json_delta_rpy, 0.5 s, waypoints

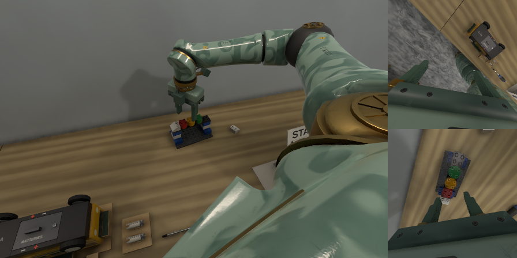R 449 -357 142, 0 1 -100, -98 -18 0, 54. L 371 374 427, 0 0 -100, 0 -100 0, 110. Base. Head -45 50. Camera 110 -55 599, 45 -45 -77, -71 -71 0

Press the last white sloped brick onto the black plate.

{"right": {"position": {"x": -25.0, "y": -33.2, "z": -2.6}, "rotation": {"roll": 0.1, "pitch": -0.1, "yaw": 33.6}}, "left": {"position": {"x": 0.1, "y": 0.0, "z": -0.1}}, "base": {"forward": -0.1, "left": -0.1, "turn_left": 0.0}}
